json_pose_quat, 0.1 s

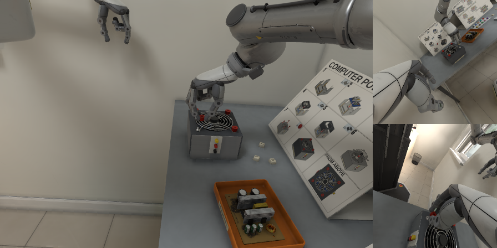R 474 -139 140, -2 4 -100, -42 91 4, 9, tips 16 38 134, 25 62 135, 6 64 135, -12 47 60. L 497 255 272, 0 0 -100, -56 83 0, 31, tips 13 -18 134, 16 -84 136, 7 -47 80, -11 -43 71. Base. Camera -1 -447 438, 69 52 -50, 63 -77 7
{"right": {"position": [0.474, -0.139, 0.140], "rotation": [0.004, 0.213, -0.977, -0.020], "gripper": 0.009, "thumb": [0.016, 0.038, 0.134], "index": [0.025, 0.062, 0.135], "middle": [0.006, 0.064, 0.135], "ring": [-0.012, 0.047, 0.060]}, "left": {"position": [0.497, 0.255, 0.272], "rotation": [0.000, 0.293, -0.956, 0.000], "gripper": 0.031, "thumb": [0.013, -0.018, 0.134], "index": [0.016, -0.084, 0.136], "middle": [0.007, -0.047, 0.080], "ring": [-0.011, -0.043, 0.071]}, "base": [0.000, 0.000, 0.000]}

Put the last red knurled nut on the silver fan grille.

{"right": {"position": [0.475, -0.126, 0.140], "rotation": [0.005, 0.223, -0.975, -0.019], "gripper": 0.000, "thumb": [0.015, 0.048, 0.131], "index": [0.025, 0.057, 0.134], "middle": [0.006, 0.060, 0.133], "ring": [-0.011, 0.047, 0.060]}, "left": {"position": [0.497, 0.256, 0.272], "ring": [-0.011, -0.044, 0.072]}}
